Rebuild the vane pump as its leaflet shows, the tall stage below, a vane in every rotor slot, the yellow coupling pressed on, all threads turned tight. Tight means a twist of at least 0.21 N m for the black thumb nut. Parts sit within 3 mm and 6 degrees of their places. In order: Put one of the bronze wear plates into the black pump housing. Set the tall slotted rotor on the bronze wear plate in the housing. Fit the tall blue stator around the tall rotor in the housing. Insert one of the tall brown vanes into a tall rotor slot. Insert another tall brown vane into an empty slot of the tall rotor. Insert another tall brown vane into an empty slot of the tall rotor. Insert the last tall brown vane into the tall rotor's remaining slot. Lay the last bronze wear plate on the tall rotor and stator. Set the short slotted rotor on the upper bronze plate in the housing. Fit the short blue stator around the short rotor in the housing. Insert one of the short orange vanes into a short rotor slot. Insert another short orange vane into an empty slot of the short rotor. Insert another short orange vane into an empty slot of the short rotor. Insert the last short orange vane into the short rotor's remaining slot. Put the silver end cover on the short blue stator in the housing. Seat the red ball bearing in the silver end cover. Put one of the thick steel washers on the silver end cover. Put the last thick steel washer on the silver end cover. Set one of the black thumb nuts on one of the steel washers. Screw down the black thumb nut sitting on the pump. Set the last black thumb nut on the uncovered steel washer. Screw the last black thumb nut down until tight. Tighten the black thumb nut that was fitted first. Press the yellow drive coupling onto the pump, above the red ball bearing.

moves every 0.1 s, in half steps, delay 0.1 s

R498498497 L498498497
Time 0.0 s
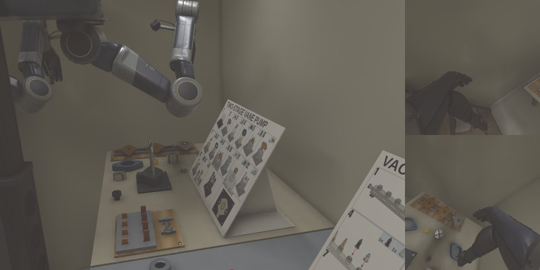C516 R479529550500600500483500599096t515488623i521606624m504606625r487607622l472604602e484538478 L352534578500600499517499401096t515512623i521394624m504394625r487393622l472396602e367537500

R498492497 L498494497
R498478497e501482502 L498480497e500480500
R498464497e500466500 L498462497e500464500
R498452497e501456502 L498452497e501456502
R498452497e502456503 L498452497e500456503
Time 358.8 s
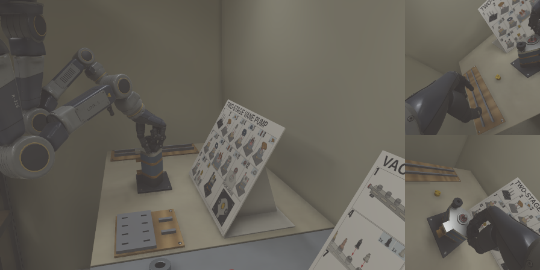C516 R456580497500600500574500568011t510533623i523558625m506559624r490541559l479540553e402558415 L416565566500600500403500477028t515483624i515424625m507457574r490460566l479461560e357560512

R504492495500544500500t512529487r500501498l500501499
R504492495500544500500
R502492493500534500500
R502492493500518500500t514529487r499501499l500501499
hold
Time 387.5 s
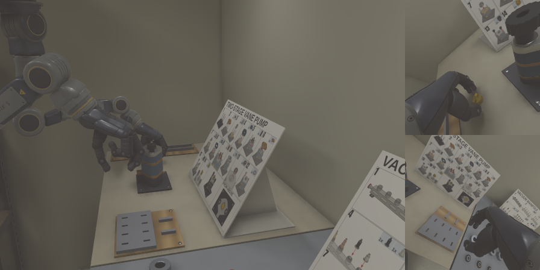C516 R451565419500600500597500523036t515521624i523572625m506573625r490540566l479539560e363557419 L449608552500600501403500477038t515480625i524427625m506426626r490460566l479461560e354560512

L497514500
L497504500500500500500
hold
hold
Lt500495500i500504500m500505500
Lt500487500i500512500m500513500
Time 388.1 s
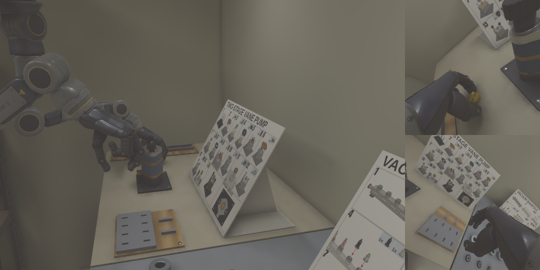C516 R451565419500600500597500523036t515521624i523572625m506573625r490540566l479539560e363557419 L449611552500600500403500477037t515480625i524427625m506426626r490460566l479461560e354560512

Li500512500
Lt501492498i499504499m500504498r500500499l500500499
Lt502481493i499507497m500508495r500500497l500500498
Lt503470487i498512495m499513493l501500497
Lt503470488i498515495m499515494r500500497
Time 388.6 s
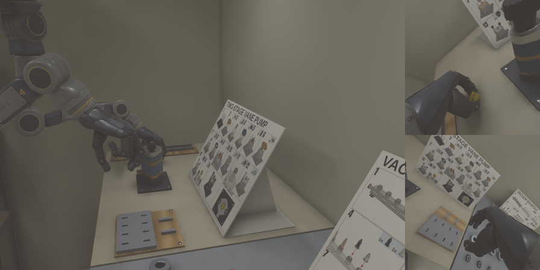C516 R451565420500600500597500523036t515521624i523572625m506573625r490540566l479539560e363557419 L449611552500600500403500477017t515468624i524436625m506435625r490460564l479461558e354560512

Li497516495m499516494r500500497l501499497
Lt503472488r500500497
Lr500500497l500500498
Lr500500497l500500498
hold
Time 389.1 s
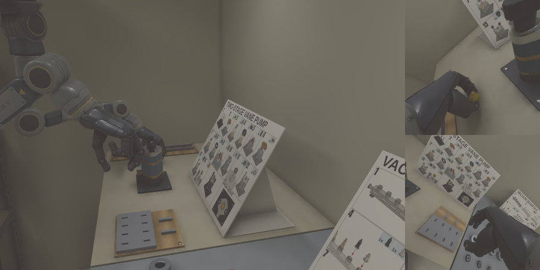C516 R451565420500600500597500523036t515521624i523572625m506573625r490540566l479539560e363557419 L449611552500600500403500477016t515468623i523436625m505437625r490460560l479460554e354560512

Li498516494r500499498l500499498
hold
L498498501
Li498515494m501514493r499499499l500499499
hold
hold
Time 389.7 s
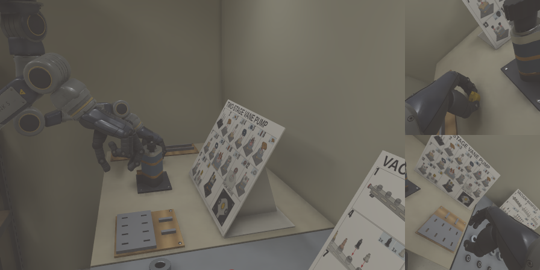C516 R451565420500600500597500523036t515521624i523572625m506573625r490540566l479539560e363557419 L449611552500600500403500477016t515468624i523436625m505436625r490459557l479459552e354560512

L499478498t502472488r500499499
L499454498
L498432501
L497414500
L499406496500502500500
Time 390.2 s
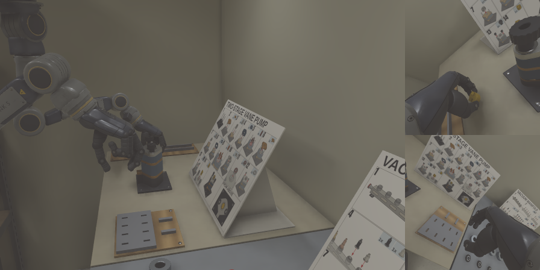C516 R451565419500600500597500523036t515521624i523572625m506573625r490540566l479539560e363557419 L449602552500600500403500477016t514468623i523437625m506436625r490458556l478458551e355560513

L500406487498506501500
L503412470498516501500
L504422452500524500500
L505442438500530500500
R499500498 L507458430498534501500e514498537
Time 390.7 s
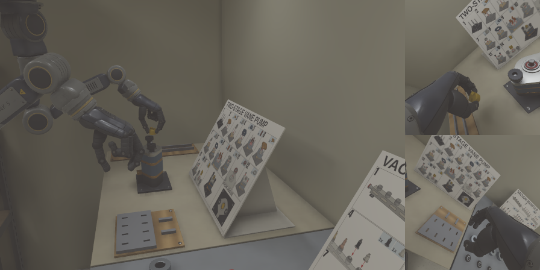C516 R451565420500600500597500523036t515521624i523572625m506573625r490540566l479539560e363557419 L450576544501600500400501491016t514468623i523437625m506436625r490458556l478458551e359560522

L508468421500538500500t505471488m499516493r500499499
L508472416500542500500
L509474410500546500500
L508476408500546500500
L508488416498540501500
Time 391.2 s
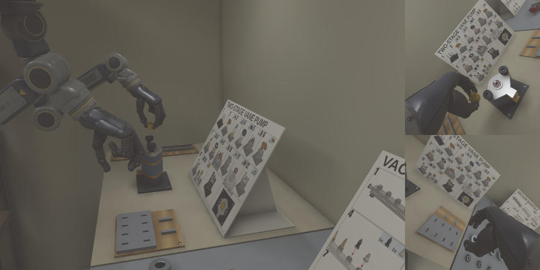C516 R451565419500600500597500523036t515521624i523572625m506573625r490540566l479539560e363557419 L452568524500600501403500526016t514468624i523437625m505436625r490457556l478458551e364559531

L507502430497534500500
L503524458499520498500
L499540486
L498528497499502498500
hold
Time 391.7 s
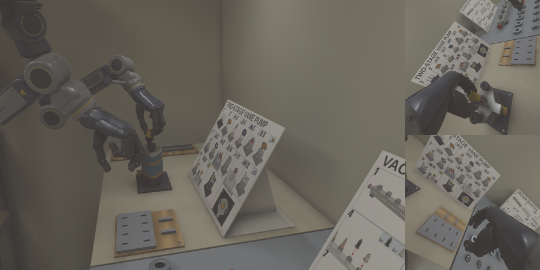C516 R451565419500600500597500523036t515521624i523572625m506573625r490540566l479539560e363557419 L454571508500600500413500549016t514468624i523437625m505436625r490457556l478458551e367558532

hold
hold
hold
L497500502500502500500
L495504504500506500500
L495508504500508500500
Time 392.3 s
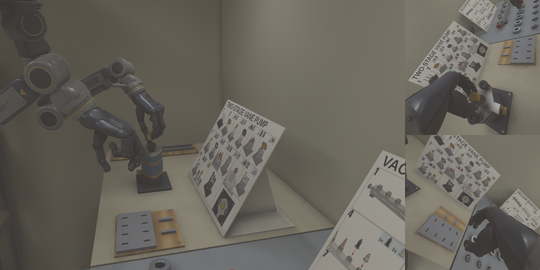C516 R451565419500600500597500523036t515521624i523572625m506573625r490540566l479539560e363557419 L454573508500600500414500551016t514468624i523437625m505436625r490457556l478458551e366559532

L497508502500506500500
L498508501t503472488i498515495
L497510500
hold
L497506500
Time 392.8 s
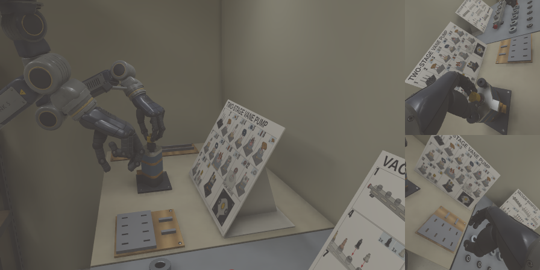C516 R451565419500600500597500523036t515521624i523572625m506573625r490540566l479539560e363557419 L454575509500600500416500554016t514468623i523437625m505436625r490457556l478458551e365559531

hold
hold
hold
L496508501
L496512501
L496516501
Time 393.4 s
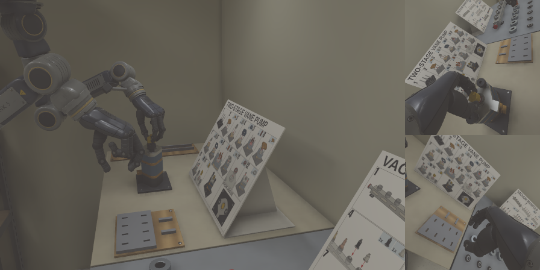C516 R451565419500600500597500523036t515521624i523572625m506573625r490540566l479539560e363557419 L454576509501600500416501554016t514467623i523436625m505436625r490457556l478458551e365559531

L496516501
L496516501
L496518501
L496520501
L496522501
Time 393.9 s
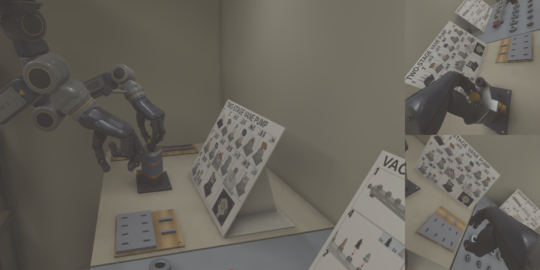C516 R450565419500600500597500523036t515521624i523572625m506573625r490540566l479539560e363557419 L454578509501600500416501554016t514467623i523437625m505436625r490457556l478458551e364559529

L496526501
L497526502t505471487m501515493
L497526502
L496530501
L496534501
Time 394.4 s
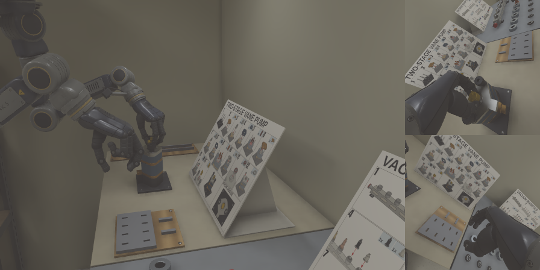C516 R450565419501600500597499523036t515521624i523572625m506573625r490540566l479539560e363557419 L454579509502600500416502554016t515467623i524437625m506436624r490457556l478458551e363559528

L501500502500500500500
Lt504472488
Li498514495m499514494
Lt502473488m499512495
hold
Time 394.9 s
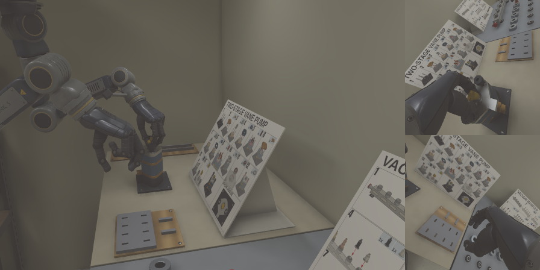C516 R451565420500600500597500523036t515521624i523572625m506573625r490540566l479539560e363557419 L454580509502600499416502554010t516465623i524439624m505439624r490457555l478458551e363560528

hold
Lt502474488i497513495m500511495
Lt501476490i497512496m500510496
Lt501477491i498511496m500509497
Lt500483494i498509497m500507497
